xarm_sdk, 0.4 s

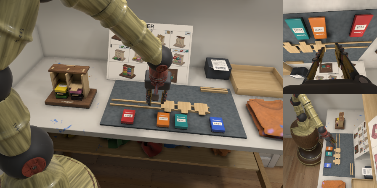R 536 -146 79, 41 15 -90, -34 94 1, 39. Base. Camera -203 -417 662, 74 34 -58, 43 -90 3
arm.set_servo_cartesian([536.0, -145.9, 79.4, 179.6, 26.0, -160.6])
arm.set_gripper_position(250)
base.move(0.0, 0.0, 0.0)

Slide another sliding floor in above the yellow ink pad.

arm.set_servo_cartesian([558.0, -194.2, 67.1, 180.3, 26.0, -160.6])
